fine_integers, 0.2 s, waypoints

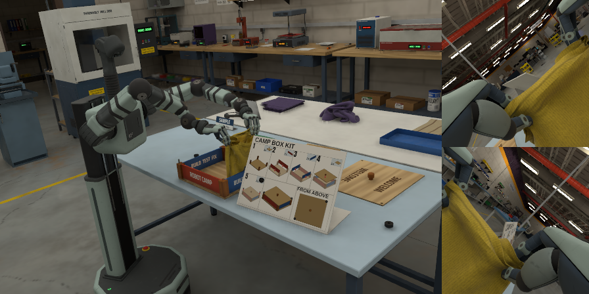R 612 -17 1039, 56 3 -83, 81 -20 55, 1, tips 9 27 104, 18 39 105, 4 42 107, -11 40 103. L 684 110 1036, 27 -49 -83, -61 57 -54, 0, tips 17 -30 104, 18 -43 106, 4 -34 102, -10 -38 102. Base. Camera 1219 -1536 1613, -37 87 -34, 93 35 -10
61237,-1705,103868,20881,17256,6732,109,870,2696,10359,1784,3930,10455,377,4201,10694,-1125,3966,10278,68407,11017,103634,-10985,27237,-8997,0,1694,-2976,10421,1819,-4349,10594,396,-3376,10245,-1040,-3780,10170,0,0,0

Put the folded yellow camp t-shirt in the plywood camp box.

61583,-1855,102623,20631,17069,7043,0,1692,5875,8834,1460,2018,9314,424,2934,9918,-1094,3866,10230,68821,10964,102357,-10856,27025,-9388,0,1762,-6148,8726,1472,-1987,9367,484,-2917,9951,-1038,-3768,10164,-3,0,-1
